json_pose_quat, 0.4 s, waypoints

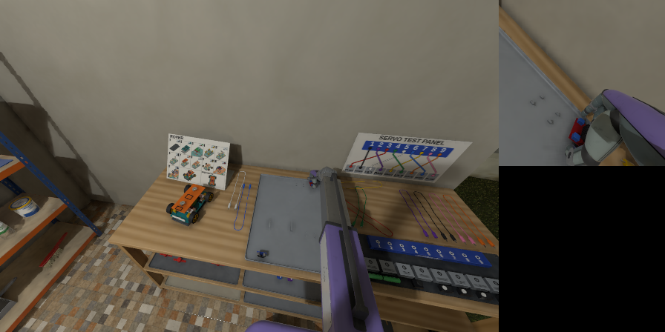R 926 -73 824, 7 1 -100, 98 17 7, 34, tips 15 12 122, 15 84 123, 6 37 87, -8 31 78, -18 33 71. Base. Camera 40 185 1680, 75 13 -65, 17 -99 0
{"arm": {"position": [0.926, -0.073, 0.824], "rotation": [0.024, 0.646, 0.763, 0.026], "gripper": 0.034, "thumb": [0.015, 0.012, 0.122], "index": [0.015, 0.084, 0.123], "middle": [0.006, 0.037, 0.087], "ring": [-0.008, 0.031, 0.078], "little": [-0.018, 0.033, 0.071]}, "base": [0.000, 0.000, 0.000]}

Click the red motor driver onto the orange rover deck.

{"arm": {"rotation": [0.020, 0.650, 0.759, 0.026], "gripper": 0.016, "thumb": [0.015, 0.023, 0.122], "index": [0.015, 0.068, 0.123]}}
